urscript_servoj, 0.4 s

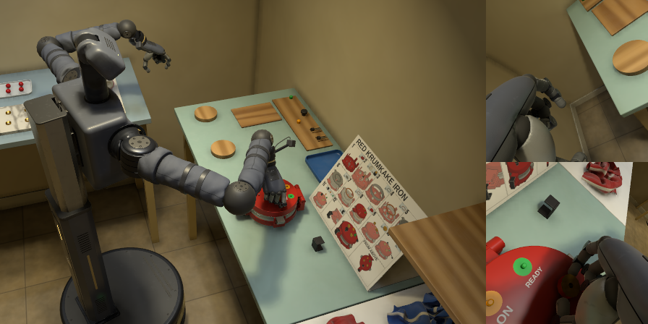R joints 82 64 -90 108 63 -115 143, 460 -416 77, 0 0 -100, -21 -98 0, 18, tips 17 24 107, 17 69 108, 7 45 63, -10 43 56, -22 42 51. L joints 126 94 -114 120 83 -66 18, 452 402 184, 0 0 -100, -98 18 0, 42, tips 15 -7 118, 15 -86 120, 7 -43 74, -10 -40 66, -21 -39 59. Torso joints 684. Base. Camera -355 -1297 1295, 45 60 -66, 82 -58 4
servoj([1.4388, 1.1156, -1.5697, 1.8855, 1.1027, -2.0064, 2.4906]) # right
rq_move(207) # right
set_thumb([0.017, 0.024, 0.107]) # right
set_index([0.017, 0.069, 0.108]) # right
set_middle([0.007, 0.045, 0.063]) # right
set_ring([-0.010, 0.043, 0.056]) # right
set_little([-0.022, 0.042, 0.051]) # right
servoj([2.1922, 1.6381, -1.9822, 2.0949, 1.4502, -1.1503, 0.3116]) # left
rq_move(143) # left
set_thumb([0.015, -0.007, 0.118]) # left
set_index([0.015, -0.086, 0.120]) # left
set_middle([0.007, -0.043, 0.074]) # left
set_ring([-0.010, -0.040, 0.066]) # left
set_little([-0.021, -0.039, 0.059]) # left
set_torso([0.684])
set_base([0.000, 0.000, 0.0000])

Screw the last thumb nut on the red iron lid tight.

servoj([1.4433, 1.2392, -1.5950, 2.0491, 0.9241, -1.8142, 2.1197]) # right
rq_move(209) # right
set_index([0.017, 0.068, 0.108]) # right
set_middle([0.006, 0.043, 0.072]) # right
set_ring([-0.010, 0.041, 0.063]) # right
set_little([-0.021, 0.040, 0.056]) # right
servoj([2.1932, 1.6401, -1.9811, 2.0976, 1.4499, -1.1522, 0.3123]) # left
set_ring([-0.010, -0.040, 0.065]) # left
set_base([0.000, 0.000, 0.0002])
